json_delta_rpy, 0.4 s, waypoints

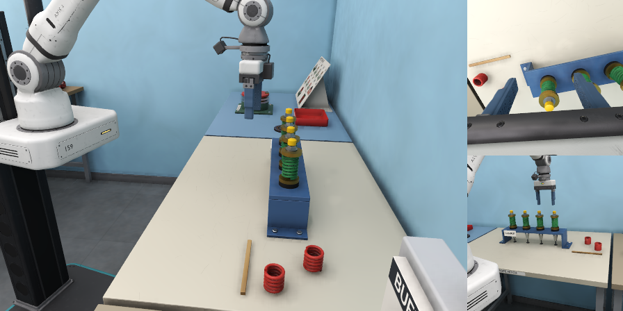R 684 60 293, 0 -1 -100, -10 100 -1, 79. Base. Camera 928 -724 507, -32 87 -38, 94 35 1

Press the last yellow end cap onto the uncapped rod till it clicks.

{"arm": {"position": {"x": -49.1, "y": -5.3, "z": 9.8}, "rotation": {"roll": -0.2, "pitch": 0.4, "yaw": -0.2}}, "base": {"forward": -0.3, "left": 0.0, "turn_left": 0.0}}
